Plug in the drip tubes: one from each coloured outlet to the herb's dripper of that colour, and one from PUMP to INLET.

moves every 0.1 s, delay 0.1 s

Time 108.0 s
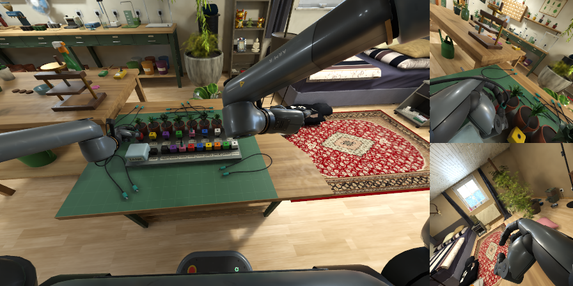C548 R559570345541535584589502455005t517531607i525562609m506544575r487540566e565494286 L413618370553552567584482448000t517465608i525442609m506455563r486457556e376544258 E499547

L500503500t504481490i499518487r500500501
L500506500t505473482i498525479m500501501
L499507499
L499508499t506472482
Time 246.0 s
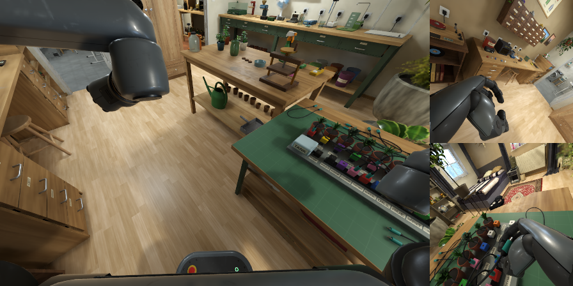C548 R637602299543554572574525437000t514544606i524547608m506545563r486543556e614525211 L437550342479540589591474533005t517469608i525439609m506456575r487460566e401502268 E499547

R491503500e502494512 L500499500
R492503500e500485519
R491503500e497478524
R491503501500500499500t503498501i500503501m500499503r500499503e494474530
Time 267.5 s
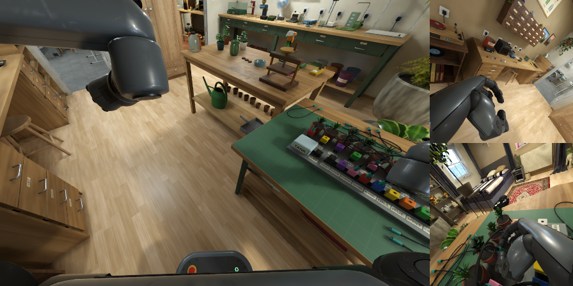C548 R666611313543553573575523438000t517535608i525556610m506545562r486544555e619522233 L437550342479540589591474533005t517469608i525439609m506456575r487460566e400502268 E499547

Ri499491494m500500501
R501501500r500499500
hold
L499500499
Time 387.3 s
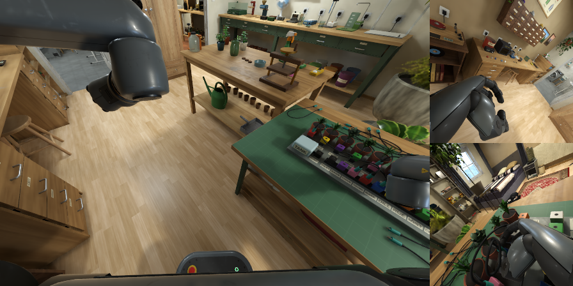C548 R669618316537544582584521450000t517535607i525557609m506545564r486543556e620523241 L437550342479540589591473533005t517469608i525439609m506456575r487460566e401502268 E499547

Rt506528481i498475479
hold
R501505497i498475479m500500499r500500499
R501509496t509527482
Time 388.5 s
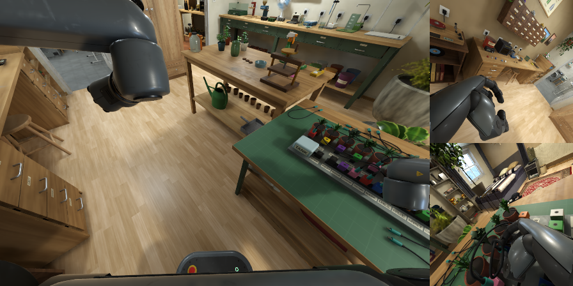C548 R670619317538542583585520451000t513537606i525555609m506545563r486543556e623525241 L438551342479540589590473533005t517469608i525439609m506456575r487460566e402502268 E499547

R501507496
R501506496
hold
R501506496 L501499499
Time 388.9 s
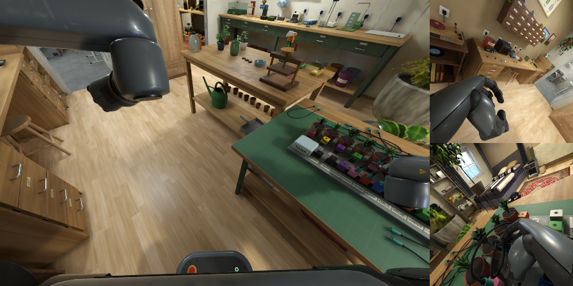C548 R669618317537543582584521451000t513537606i525555609m506545563r486543556e621524241 L438551342479540589590473533005t517469608i525439609m506456575r487460566e401502268 E499547

hold
hold
R503506495
R504507494
R504509494
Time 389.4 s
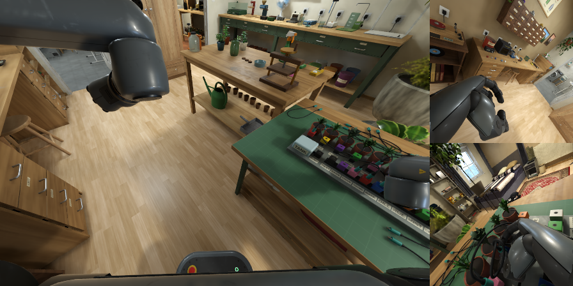C548 R669618317537543582584522451000t513537606i525555609m506545563r486543556e621524241 L437551342479540589590473533005t517469608i525439609m506456575r487460566e401502268 E499547

R504512493 L502499500
R504515493
R504518493
R504521493
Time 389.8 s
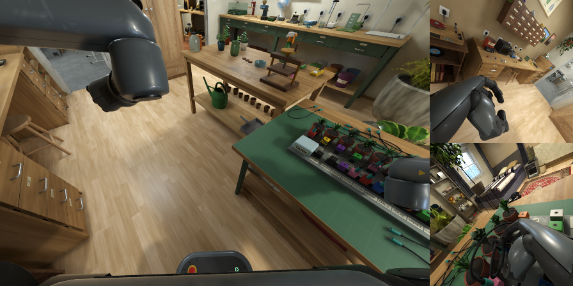C548 R670619317537542583585521451000t513537606i525555609m506545563r486543556e622525241 L438551342479540589590473533005t517469608i525439609m506456575r487460566e402502268 E499547

R503523492
R504523491
L507499502
hold
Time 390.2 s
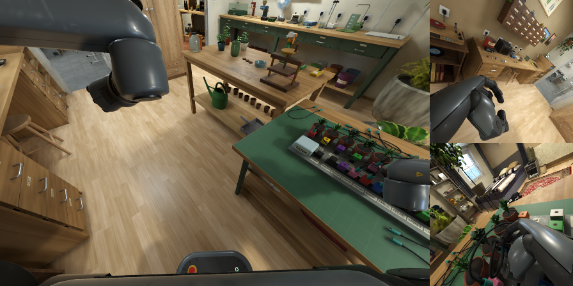C548 R670619317538542583585521451000t515536606i525555609m506545563r486543556e623526242 L438551342479540589590473533005t517469608i525439609m506456575r487460566e402502268 E499547

hold
hold
R501509496500500500500t507528482
R500502499t505520489i499484487m500499503r500499503 L504499500
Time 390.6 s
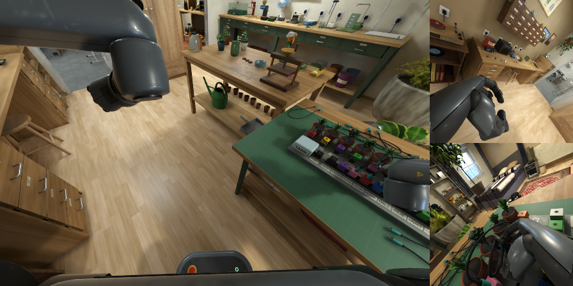C548 R670620316537543582585521451000t515536607i525555609m506545563r486543556e623526241 L438551342479540589590473533005t517469608i525439609m506456575r487460566e402502268 E499547

R500501499t503505498i500498496m500500506r500500506
R500501498t503496500i501506499m500498508r500498509
R501499497501500499500t503495501i501507500m500499508r500498508 L500499500
R500497499t502495501i500506501m500500506r500499507 L500499500
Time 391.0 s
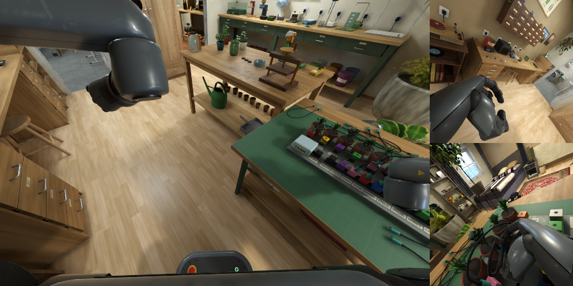C548 R669620316537544582584521451000t516534607i525557608m506544569r487541562e621525241 L437550342479540589591473533005t517469608i525439609m506456575r487460566e401502268 E499547

R498492499i500502501 L500500499
R497486497r500500501
R497478495500499500500t500501500r500500499
R497473494r500500498
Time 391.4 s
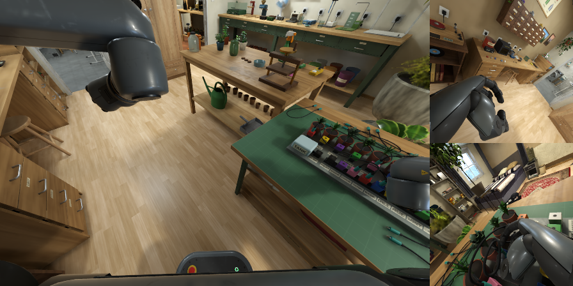C548 R668615315537543582585521451007t518530608i525562609m506544575r487540569e617519240 L437550342479540589591474533005t517469608i525439609m506456575r487460566e400502267 E499547

R498481496
hold
R501501500
R502501499 L502500501
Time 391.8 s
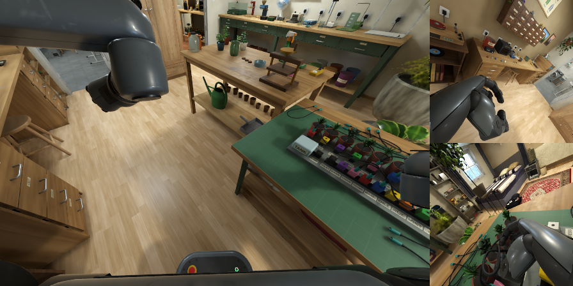C548 R667609314536543583585521452005t518531608i525562609m506544575r487540567e615514239 L437550342479540589591473533005t517469608i525439609m506456575r487460566e400502268 E499547

hold
hold
R500499498t499497500i500503500
R501499495t500492500i501507500
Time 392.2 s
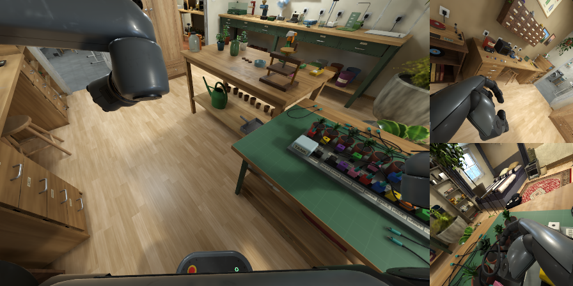C548 R668609313536543583585521452005t518531608i525562609m506544575r487540567e614514239 L437550342479540589591474533005t517469608i525439609m506456575r487460566e401502268 E499547

R501498492t500493500
R502497490
R511492492
R520486497
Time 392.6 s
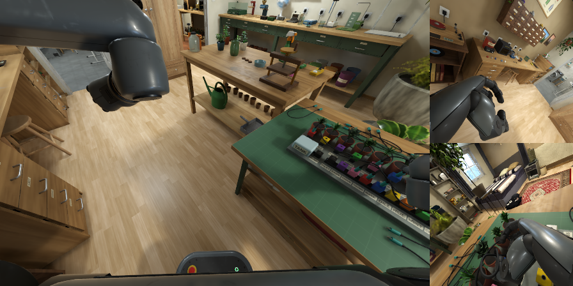C548 R669607310536543583585521452016t517524608i526569609m506544575r487540567e612511238 L437550342479540589591474533005t517469608i525439609m506456575r487460566e400502268 E499547

R522480505
R515475512500499500500
R495470513500498500500
R472470509500496500500e482482488
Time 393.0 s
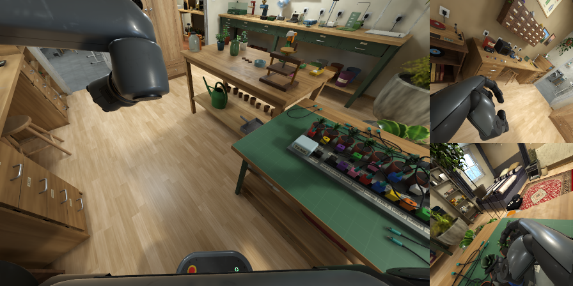C548 R676598313536543583586521453016t517523608i526569609m506544575r487540567e607506237 L437550342479540589591474533005t517469608i525439609m506456575r487460566e400502268 E499547

R459478507500494500500e488489478
R455485508500493500500e493496476
R455490510500493500500e497501479
R453493511500493500500e498502485
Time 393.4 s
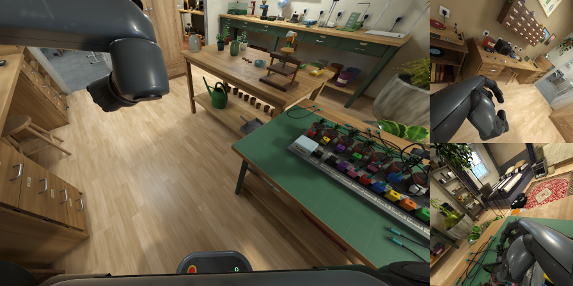C548 R658589317528543586589521460016t517524608i526569609m506544575r487540567e604503227 L437551342479540589591474533005t517469608i525439609m506456575r487460566e400502268 E499547

R452494513500493500500 L499500500
R452495514500493500500
R452496514500493500500
R453498514500493500500
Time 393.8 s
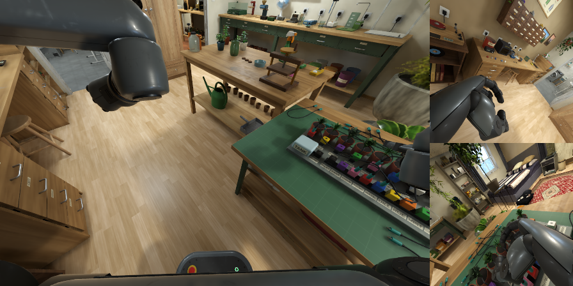C548 R637587323520543588593520469016t517524608i526569609m506544575r487540567e604504226 L437550342479540589591473533005t517469608i525439609m506456575r487460566e401502268 E499547

R453498514500493500500
R453499514500492500500
R453500514501492500500
R453501514501493500500
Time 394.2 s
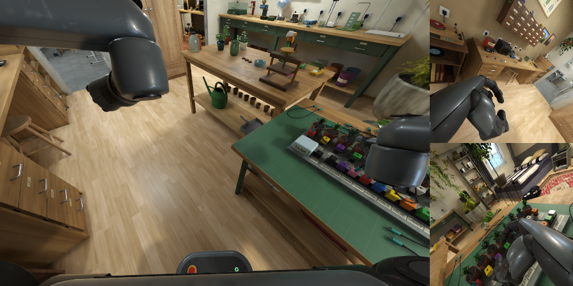C548 R616586329510543590596520479016t517524608i526569609m506544575r487540567e609509229 L437550342479540589591474533005t517469608i525439609m506456575r487460566e400502268 E499547

R453501514500493500500
R453502515500493500500
R452502515500493500500
R454502514501493500500
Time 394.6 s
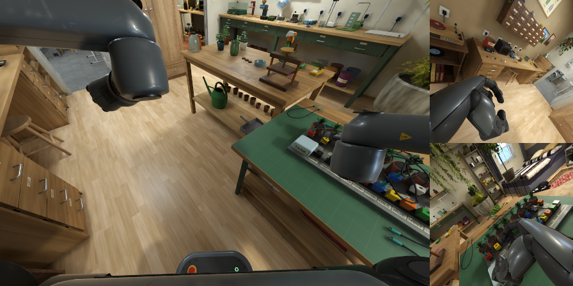C548 R595587336502543590597520489016t517524608i526569609m506544575r487540567e621525241 L437550342479540589591473533005t517469608i525439609m506456575r487460566e400502268 E499547

R461502513501494500500
R469502511501495500500
R482501506
hold
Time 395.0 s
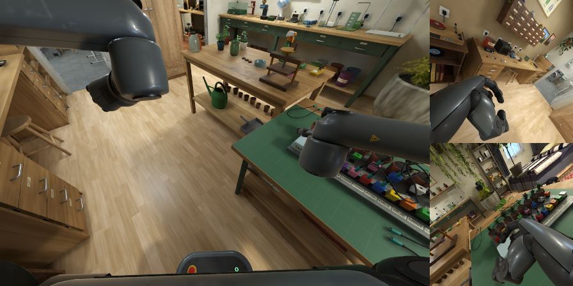C548 R579588341494543590598520496016t517524608i526569609m506544575r487540567e626544253 L437550342479540589591474533005t517469608i525439609m506456575r487460566e400502268 E499547

hold
hold
hold
hold
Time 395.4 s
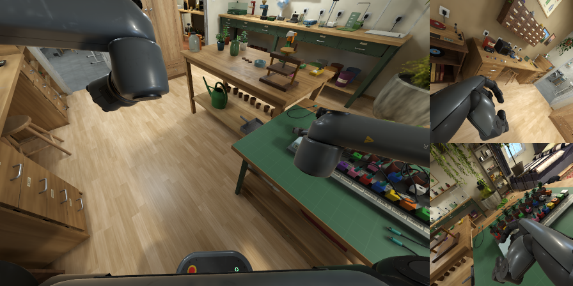C548 R578588341494543590598520497016t517524608i526569609m506544575r487540567e626544253 L437550342479540589591474533005t517469608i525439609m506456575r487460566e400502268 E499547

R500491500
R500481500
R500472500
R500468499
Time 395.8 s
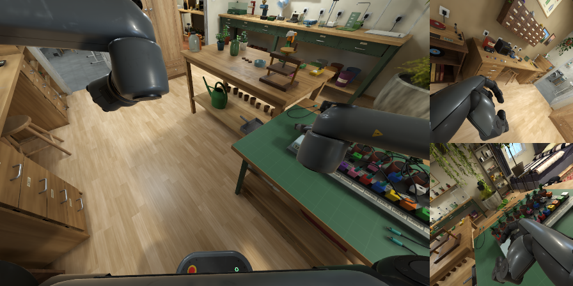C548 R578580341494543590598520497016t517524608i526569609m506544575r487540567e625539251 L437550342479540589591474533005t517469608i525439609m506456575r487460566e400502268 E499547

R500470499
R500477500
R500487500
hold
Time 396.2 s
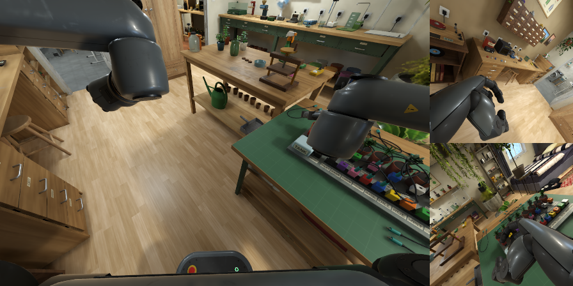C548 R578570341494543590598521497016t517524608i526569609m506544575r487540567e624533247 L437550342479540589591474533005t517469608i525439609m506456575r487460566e401502268 E499547

hold
hold
B500500495
B500500482
L501500500 B500500464
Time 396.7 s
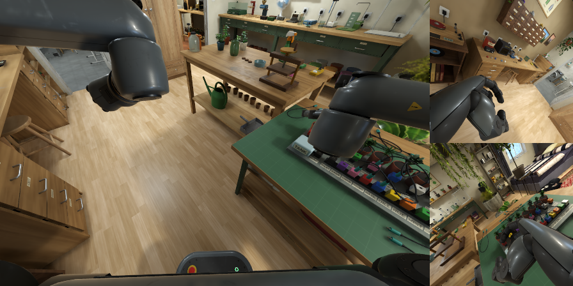C548 R578570341494542590598520497016t517524608i526569609m506544575r487540567e624533246 L437550342479540589591473533005t517469608i525439609m506456575r487460566e401502269 E499547

B500500447
R503500499 B500500438
L502499500 B500500437
B500500442
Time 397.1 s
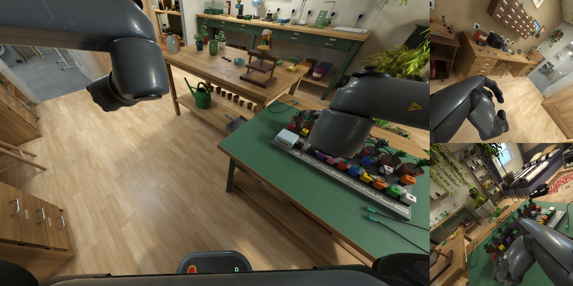C548 R579570340494542590598520497016t517524608i526569609m506544575r487540567e624532243 L438550342479540589591474533005t517469608i525439609m506456575r487460566e402502270 E499547

L499500500 B500500454
B500500469
R498500501 L498501500 B501500487
B506500495
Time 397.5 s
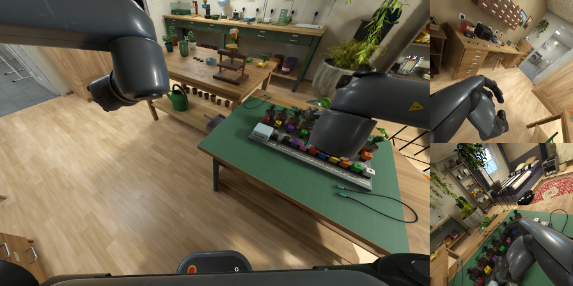C548 R578570340494542590598521497016t517524608i526569609m506544575r487540567e623532247 L438550342479540589591474533005t517469608i525439609m506456575r487460566e400502268 E499547

L498500500 B516500492
R499500502499500500500 B529500483
B540499474
R502503504 L502502505 B550498467
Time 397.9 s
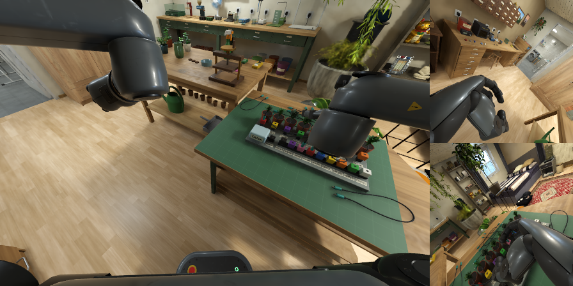C548 R578570341494543590598520497016t517524608i526569609m506544575r487540567e624533250 L437550342479540589591473533005t517469608i525439609m506456575r487460566e401502273 E499547

R502502502 B556498463
B562498462
B564498461
B564497460
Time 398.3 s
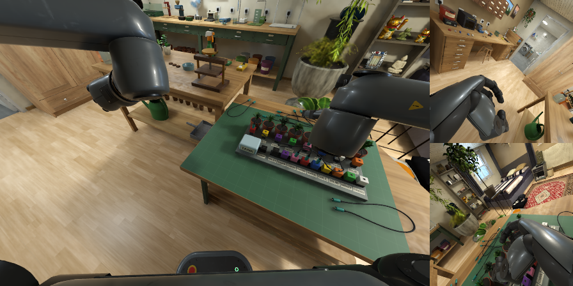C548 R578570340494543590598521497016t517524608i526569609m506544575r487540567e624532249 L437550342479540589591473533005t517469608i525439609m506456575r487460566e401502273 E499547

B562497461
B558498465
B552498470
B543499474
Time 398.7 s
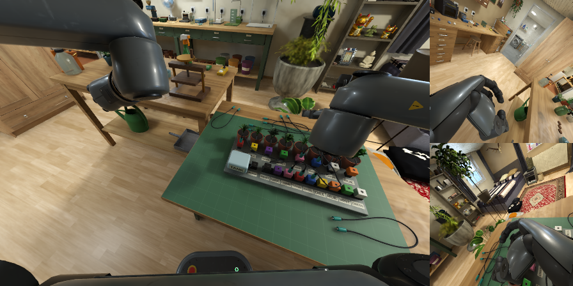C548 R578570340494543590598521497016t517524608i526569609m506544575r487540567e624532248 L437550342479540589591474533005t517469608i525439609m506456575r487460566e401502271 E499547

B533499480
B522499487
R499498498 L499499496 B510500493
hold
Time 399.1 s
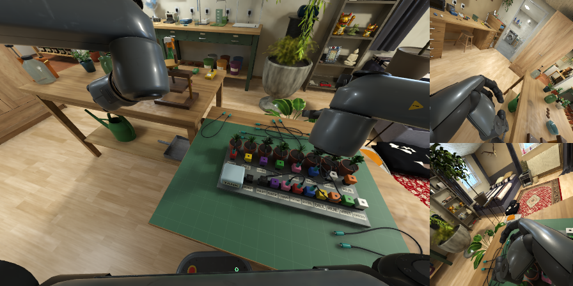C548 R578571340494543590598521497016t517524608i526569609m506544575r487540567e624532246 L437551342479540589591474533005t517469608i525439609m506456575r487460566e400502267 E499547

hold
hold
hold
R501501501 L501500502
